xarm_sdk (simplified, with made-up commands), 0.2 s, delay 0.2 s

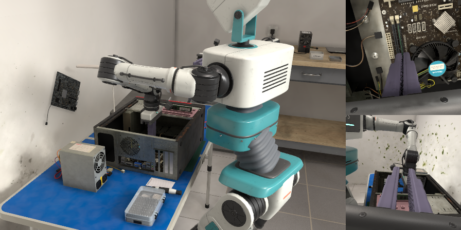R 445 -224 353, -23 97 0, 97 23 0, 16. L 415 114 60, 0 0 -100, -40 92 0, 2. Base. Camera -555 1032 739, 63 -68 -38, -73 -68 1
right.set_servo_cartesian([445.4, -224.2, 353.3, -52.5, -89.9, -24.4])
right.set_gripper_position(107)
left.set_servo_cartesian([415.3, 113.6, 60.3, 179.8, 0.4, -156.7])
left.set_gripper_position(14)
base.move(0.0, 0.0, 0.0)

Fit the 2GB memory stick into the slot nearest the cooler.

right.set_servo_cartesian([445.6, -224.4, 353.2, -55.9, -89.9, -21.0])
left.set_servo_cartesian([415.4, 113.6, 60.3, 179.8, 0.2, -156.7])
left.set_gripper_position(114)
base.move(-0.1, 0.0, 0.0)
